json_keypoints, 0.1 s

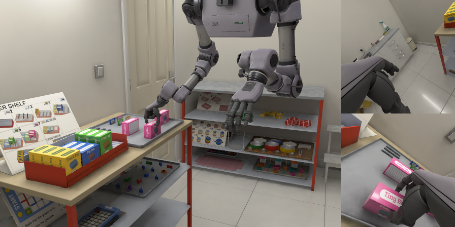R 137 -440 75, -1 0 -100, 22 -98 0, 26, tips 15 18 124, 23 74 126, 5 44 74, -11 40 66, -27 38 59. L 380 280 268, 0 0 -100, -100 0 0, 96, tips 15 12 123, 26 -105 124, 5 -106 125, -16 -106 122, -40 -102 103. Base. Camera 1240 848 558, -67 -70 -25, -72 70 -1
{"right": {"points": [138.3, -440.5, 194.9, 132.0, -417.6, 75.0, 142.2, -462.9, 74.8], "thumb": [15.3, 17.7, 124.3], "index": [22.9, 74.4, 125.7], "middle": [5.0, 43.8, 74.4], "ring": [-11.3, 40.4, 65.7], "little": [-27.1, 37.8, 59.5]}, "left": {"points": [380.1, 279.6, 388.4, 322.2, 279.6, 268.4, 438.2, 279.7, 268.4], "thumb": [15.0, 12.0, 123.1], "index": [25.9, -105.4, 124.4], "middle": [5.0, -106.2, 125.3], "ring": [-16.1, -106.3, 121.7], "little": [-39.7, -102.0, 103.2]}, "base": [0.0, 0.0, 0.000]}

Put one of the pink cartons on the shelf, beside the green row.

{"right": {"points": [138.1, -440.6, 194.9, 132.1, -419.5, 75.0, 141.5, -461.2, 74.8], "thumb": [15.3, 20.6, 124.2], "index": [22.9, 70.5, 124.7], "middle": [5.0, 43.8, 74.5], "ring": [-11.4, 40.4, 65.2], "little": [-27.1, 37.8, 59.1]}, "left": {"points": [380.1, 279.7, 388.4, 322.1, 279.7, 268.4, 438.1, 279.7, 268.4]}}
